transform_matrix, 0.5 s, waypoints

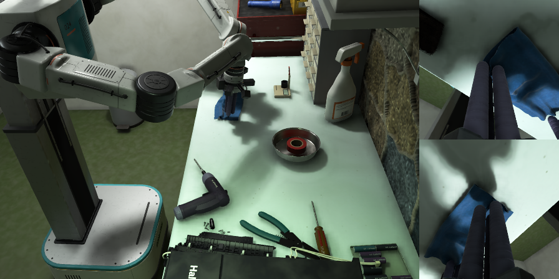R 599 45 32, -15 -4 -99, -17 -98 6, 9. L 585 210 32, -12 7 -99, 80 -58 -14, 9. Camera 690 -1130 808, -12 79 -61, 99 9 -7
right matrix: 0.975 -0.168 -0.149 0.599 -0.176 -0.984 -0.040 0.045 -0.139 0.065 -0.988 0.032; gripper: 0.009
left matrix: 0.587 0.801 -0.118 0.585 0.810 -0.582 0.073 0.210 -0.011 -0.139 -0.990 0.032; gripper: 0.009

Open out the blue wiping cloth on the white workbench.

right matrix: 0.985 -0.145 -0.097 0.588 -0.150 -0.987 -0.048 0.045 -0.088 0.062 -0.994 0.037; gripper: 0.023
left matrix: 0.587 0.801 -0.118 0.585 0.810 -0.582 0.073 0.210 -0.010 -0.138 -0.990 0.032; gripper: 0.004
